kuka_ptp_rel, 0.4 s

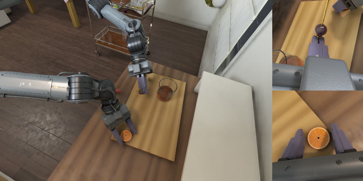R joints 53 28 -62 66 -35 -58 -72, 713 -263 31, 60 -29 -75, -43 -90 0, 56. L joints 48 2 -36 54 -40 -21 -7, 706 -82 101, 50 -67 -54, -84 -25 -47, 1. Torso joints 448. Camera 791 -435 582, -19 57 -80, 91 40 6

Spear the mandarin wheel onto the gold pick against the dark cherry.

R: GRIP(41.2)
L: GRIP(0.2)
